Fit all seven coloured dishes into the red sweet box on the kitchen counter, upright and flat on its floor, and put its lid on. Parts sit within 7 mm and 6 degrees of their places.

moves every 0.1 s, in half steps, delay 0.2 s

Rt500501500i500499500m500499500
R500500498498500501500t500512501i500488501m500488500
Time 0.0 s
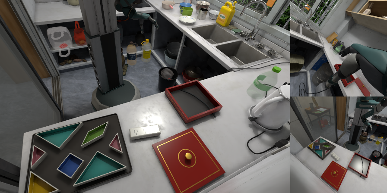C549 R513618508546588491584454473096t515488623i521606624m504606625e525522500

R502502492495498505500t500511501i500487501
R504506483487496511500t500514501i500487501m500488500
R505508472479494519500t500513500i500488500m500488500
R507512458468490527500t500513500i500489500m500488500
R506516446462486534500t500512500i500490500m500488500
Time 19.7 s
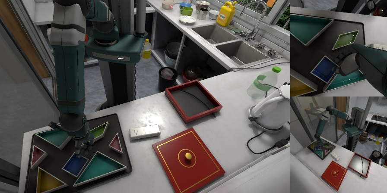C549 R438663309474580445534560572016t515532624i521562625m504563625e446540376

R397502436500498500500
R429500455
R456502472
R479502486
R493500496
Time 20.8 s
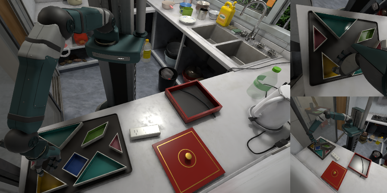C549 R411663292475580445534560573017t515531624i521563625m504562625e434555371

R502518500
R500526498
R500532498
R500536500
R500536500
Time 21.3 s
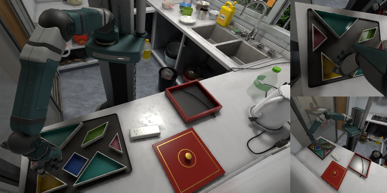C549 R412666292475580445533560573017t515531624i521563625m504562625e434557370

R500530502
R500524502
R500518500
R500510500
hold
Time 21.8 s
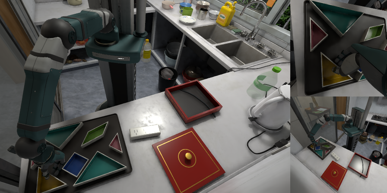C549 R412675292475580445533560573017t515531624i521563625m504562625e434564368

R500500500m500501500
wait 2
Rt500505500i500496500m500496500
hold
Ri500496500
Rt500504500i500495500m500496500
Rt500499500m500496500
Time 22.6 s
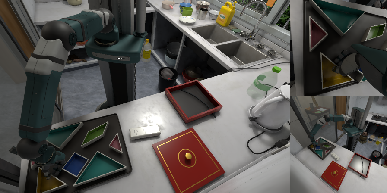C549 R412676292475580445533560573011t515534624i521560625m504560625e434564368

Ri500495500m500496500
Rt501503499i500499500m500500499
Rt501508498i500498499
R500500500m500501500
Rm500499500
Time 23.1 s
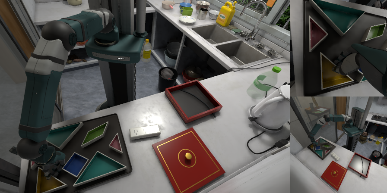C549 R412676292475580445533560573007t515533625i521555626m504556625e434564368

Rt500504499i500497499
hold
hold
R500492500
R500480500
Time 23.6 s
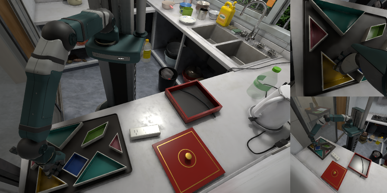C549 R412676292475580445533560573004t515537624i521556625m504556625e434564368

R500458500
R500442500
R502434500
R509436506500502500500
R536452528500514500500
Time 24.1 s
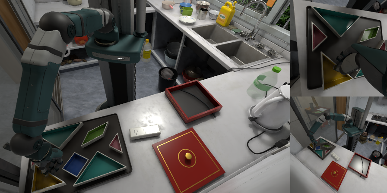C549 R412666292475580445533560573004t515538624i521556625m504557625e434558370

R570472551500524500500
R592486567500532500500
R604496576500536500500
R608500579502536500500
R608500579502534500500
